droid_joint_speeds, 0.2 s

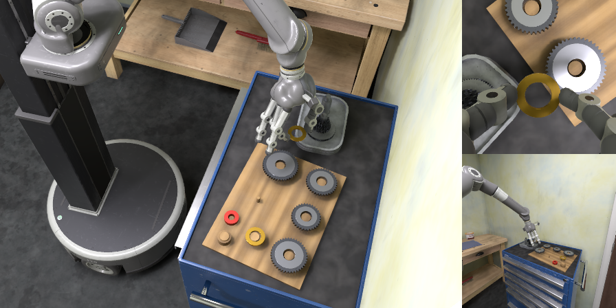R joints -30 50 -44 91 15 45 112, 720 -67 117, 21 -26 -94, -78 -63 0, 44, tips 0 -36 176, 30 98 175, 0 31 178, -30 99 175. Torso joints 924. Base. Camera 739 -867 1210, -13 52 -84, 97 25 0

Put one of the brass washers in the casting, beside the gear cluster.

[-0.33, 0.30, -0.20, -0.49, -0.12, 0.54, 0.47, 0.81, 0.000, 0.000, 0.000, 0.000, 0.000, 0.000, 0.000, 0.000, 0.000, 0.000, 0.000, 0.000, 0.001, 0.000, 0.000, 0.00]
